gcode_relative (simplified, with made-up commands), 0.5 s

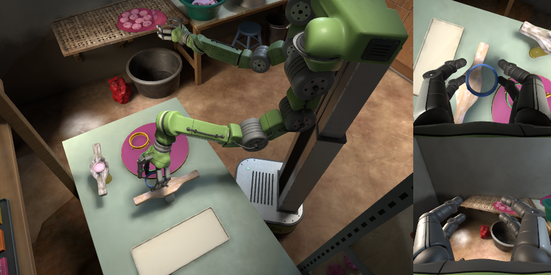R 707 -412 281, 85 -52 0, -52 -85 0, 69, tips 18 -43 147, 18 43 146, -18 42 146, -18 -42 146. L 548 423 181, 29 42 -86, 83 -56 0, 56, tips 18 36 146, 18 -36 147, -18 -38 147, -18 38 147. Base. Camera 264 848 1071, 10 -59 -80, -98 -17 0

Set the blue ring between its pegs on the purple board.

T1 G91 G1 X0.1 Y-0.4 Z-0.2 A0.0 B0.0 C0.0 S70.0
T2 G91 G1 X17.1 Y-133.6 Z-16.8 A-0.1 B-0.1 C-7.1 S56.7
T2 M100 (middle) 0.0 1.9 0.0
T2 M100 (ring) 0.0 -1.3 -0.1
